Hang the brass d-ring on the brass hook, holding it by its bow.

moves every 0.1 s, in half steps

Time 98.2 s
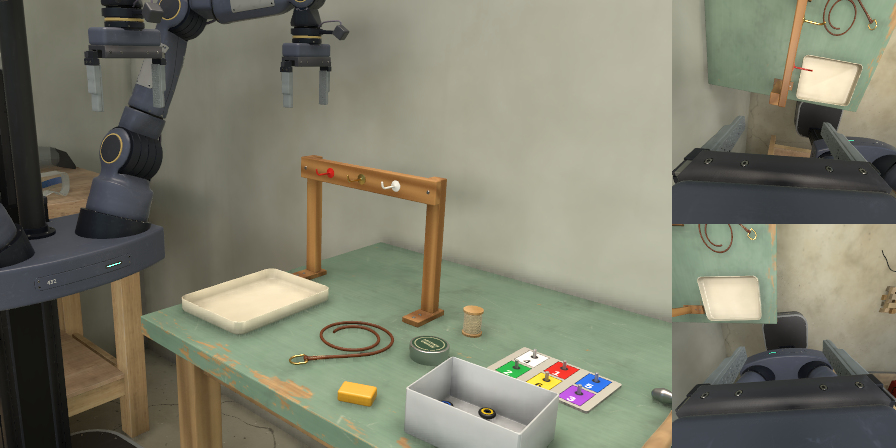C515 R413528528500600500438500421110e335481523 L485532607500600500438500421110e412485634

R496498500 L496498500500500500497
L497500486500498500500
L496504464500494500491
R498500500 L498512436500490500500
L498520414500488500493
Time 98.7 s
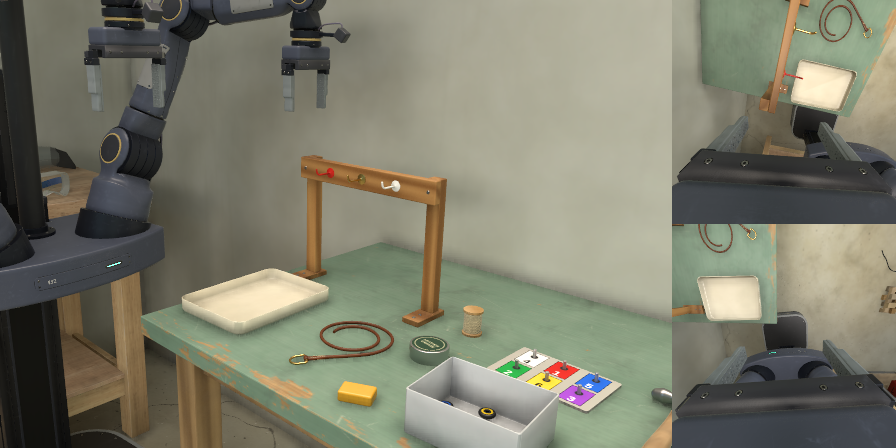C515 R413528528500600500438500421110e335481523 L485534600500600500442500419101e414485632

L499526402500486500500
L497530398500484500494
L497534398500484498500
L497538398500484498494
L499540402498484500500
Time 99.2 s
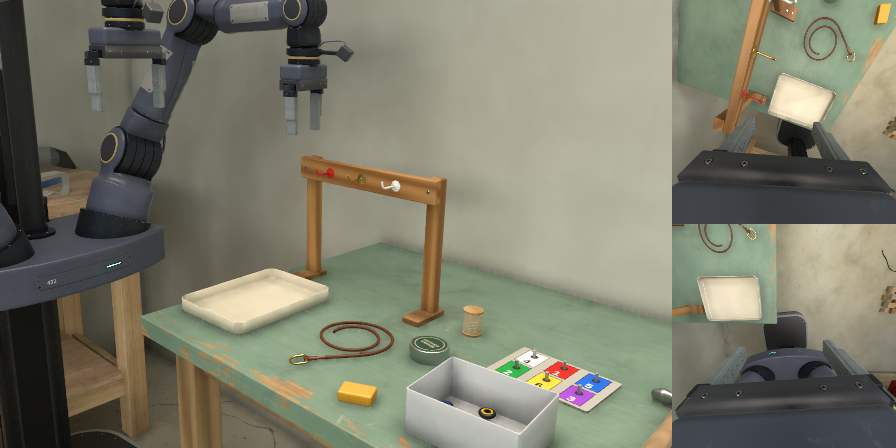C515 R413528528500600500438500421110e335481523 L485543574500600501454501411082e422487620

L497544402498484500493
L497548402498484500500
L498550406500484500494
L498556408500484500500
L498558410498484498493
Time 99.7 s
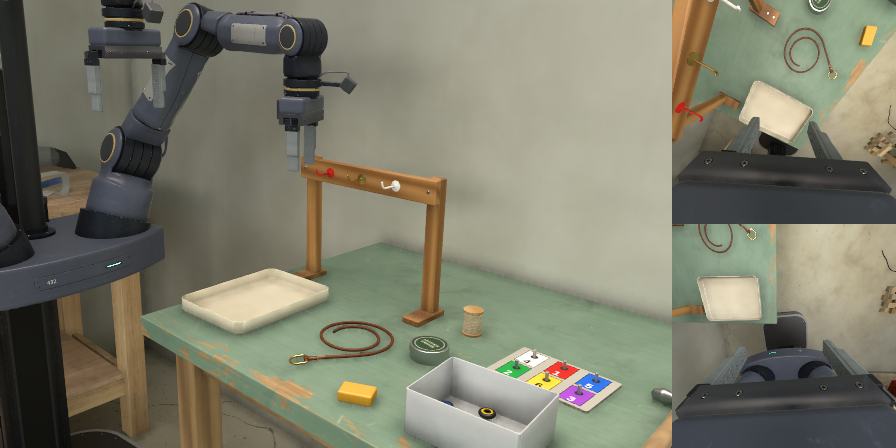C515 R413528528500600500438500421110e335481523 L485558546499600501469500405063e429494603

L498562412498482498500
L498564416498482500494
L500568418500484500500
L499572422500484498500
L499576424498482498500
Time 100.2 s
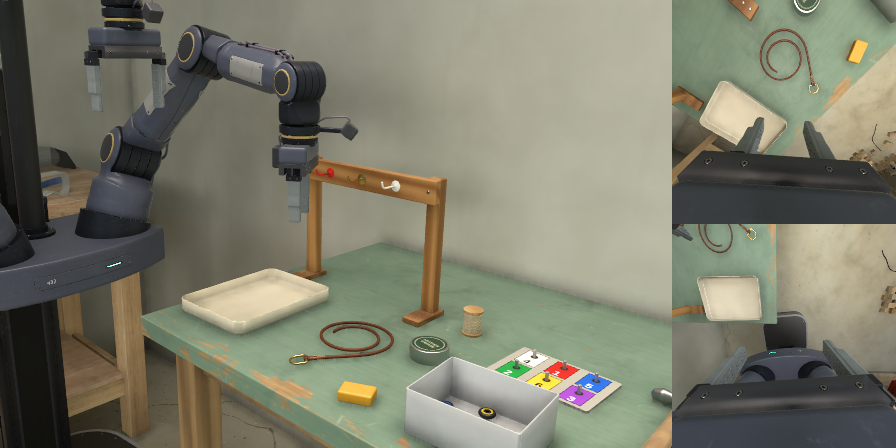C515 R413528527500600500438500421110e335481523 L485576524500600501484501401056e435505584

L499578428498482500500
L499584432500480500500
L498586440500480498500
L498590446498480498500
L499592452498480500500
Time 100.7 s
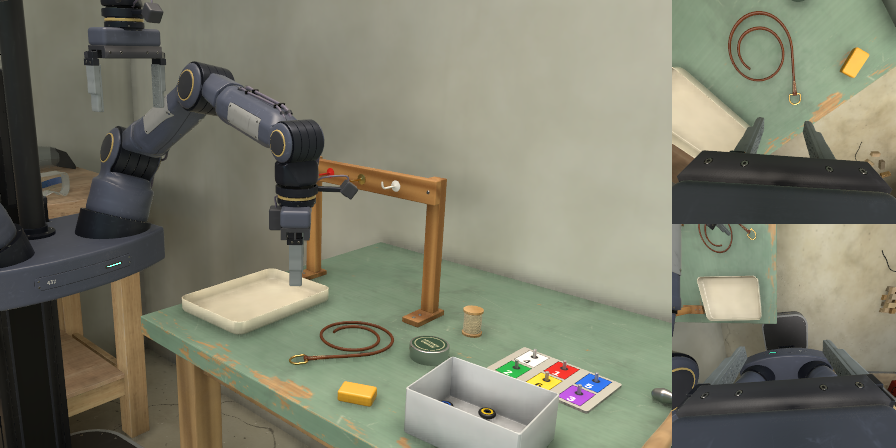C515 R413528527500600500438500421110e335481523 L485599507500600501503501400056e438522568

L499596462498480500500
L500598472500480500500
L499580484500482498500
L498556494498486498500
L496532498498492500500
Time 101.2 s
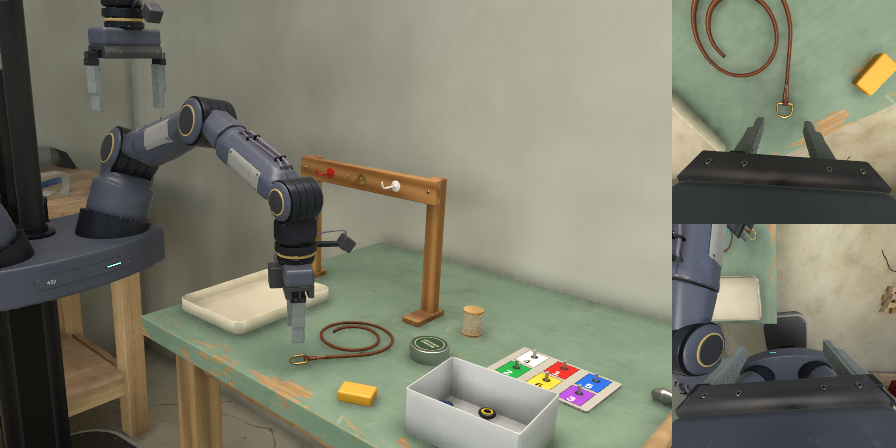C515 R413528527500600500438500421110e335481523 L485620501500600500518500402056e439537561

hold
hold
hold
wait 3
L498496504
hold
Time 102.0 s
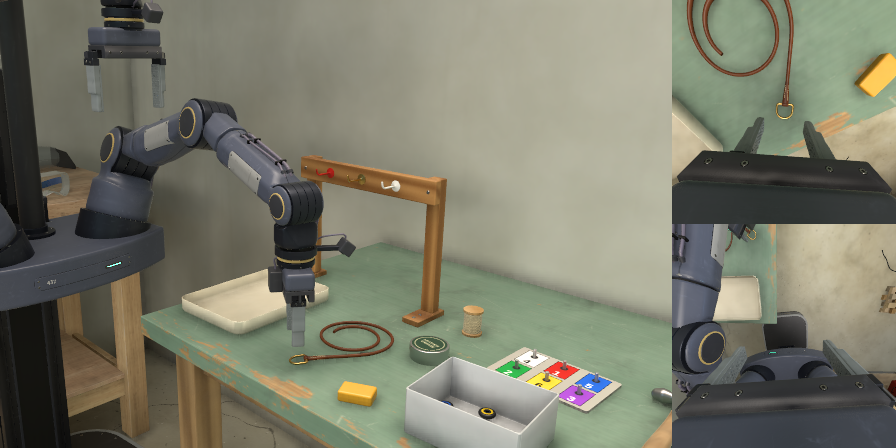C515 R413528527500600500438500421110e335481523 L485621501500600500519500402056e439538560

hold
hold
L498512500500500500497
L498524500
L500532500
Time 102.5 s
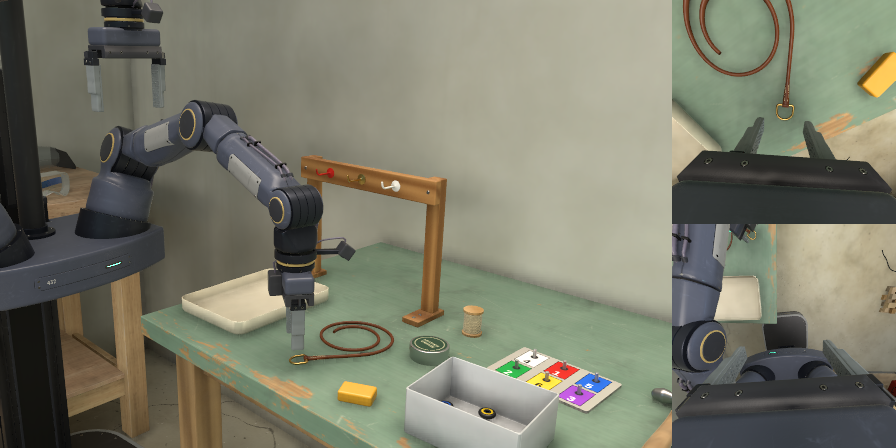C515 R413528527500600500438500421110e335481523 L485623501500600500519500402056e439539560

L500534502498500498500
L500534502498500498494
L500528502
L500520500
L498514502
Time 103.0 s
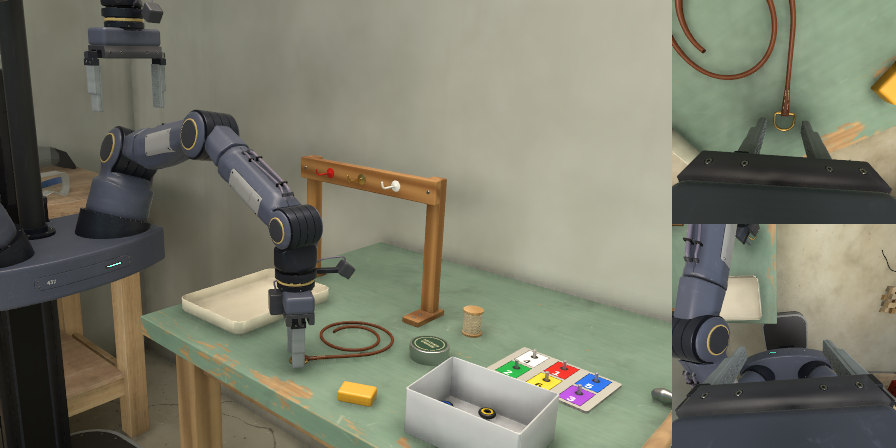C515 R413528527500600500438500421110e335481523 L485631501500600500519500402050e440543559

hold
hold
hold
L498498500500500500460
L498498500500500500460
L498498502500500500460
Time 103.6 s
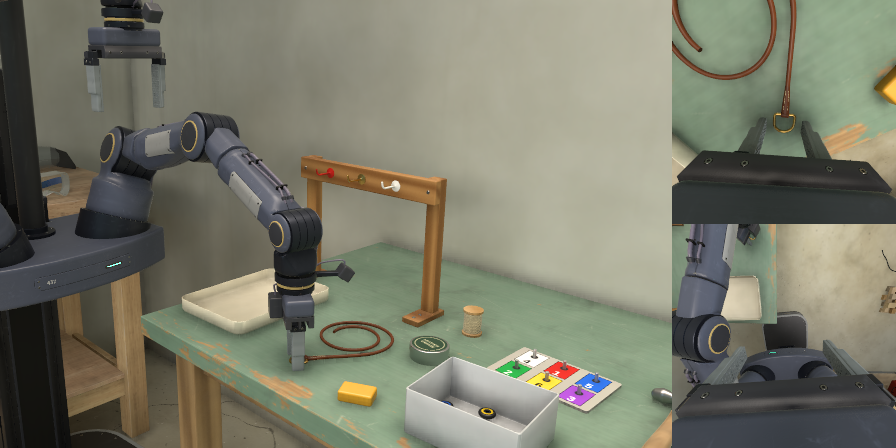C515 R413528527500600500438500421110e335481523 L485632501500600500519500402050e440544559

hold
L500498502500500500461
hold
hold
hold
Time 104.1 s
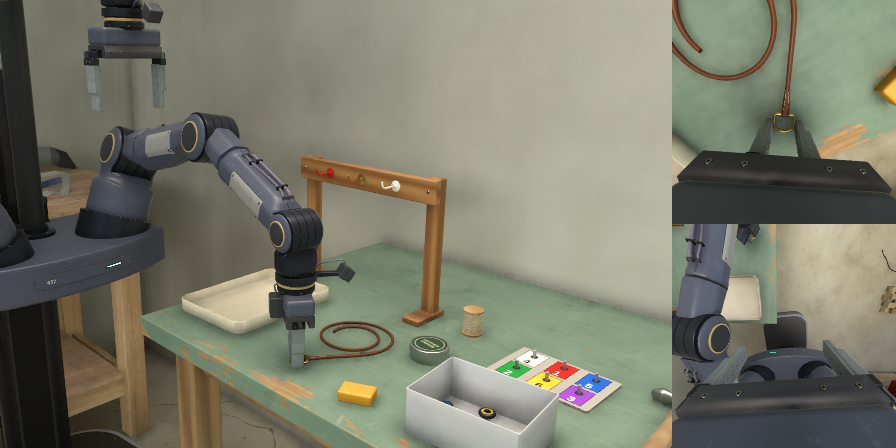C515 R413528527500600500438500421110e335481523 L485632501500600500519500402031e440544559

hold
hold
L498480502502502498500
L498462504502506498500
L497450508506518494500
L499450512511528491500
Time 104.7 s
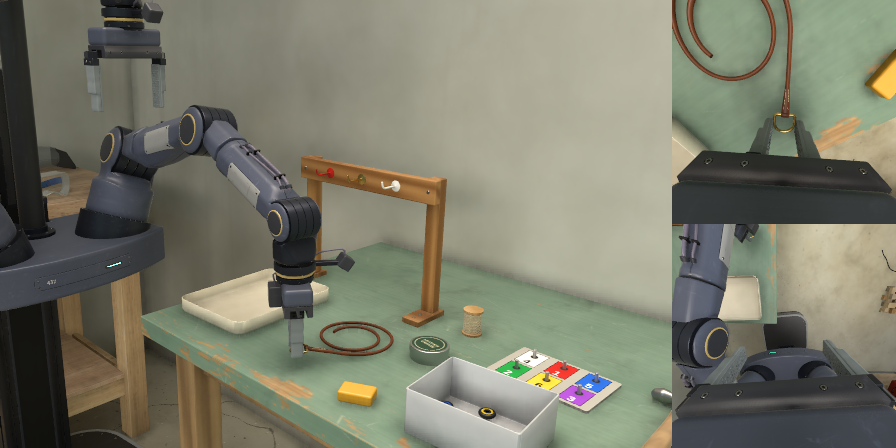C515 R413528527500600500438500421110e335481523 L485627502501600501515501401031e439540559

L501446514515532489500
L501446516517534491500
L501448520517536491500
L502448524517534491500
L502448526519534493500
